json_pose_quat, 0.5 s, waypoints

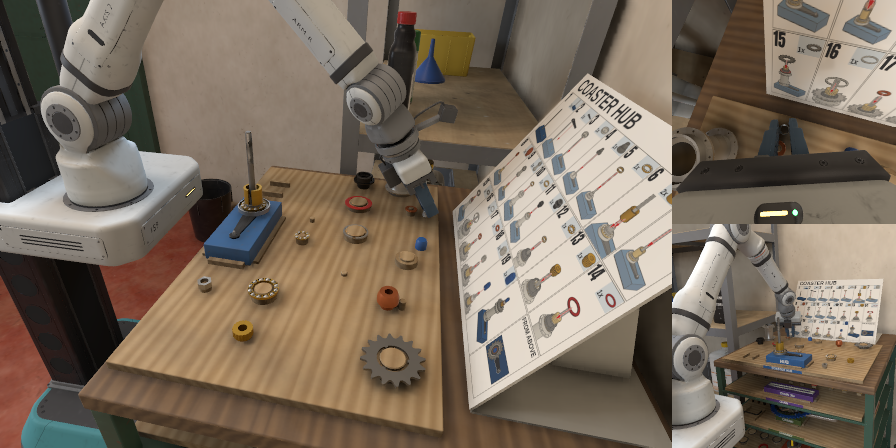R 692 -14 894, 48 15 -86, 30 -95 0, 14. Camera 618 -668 1241, -11 84 -52, 99 16 4
{"arm": {"position": [0.692, -0.014, 0.894], "rotation": [0.041, -0.954, -0.149, -0.259], "gripper": 0.014}}

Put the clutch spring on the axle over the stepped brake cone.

{"arm": {"position": [0.581, -0.050, 0.998], "rotation": [0.066, -0.935, -0.239, -0.253], "gripper": 0.010}}
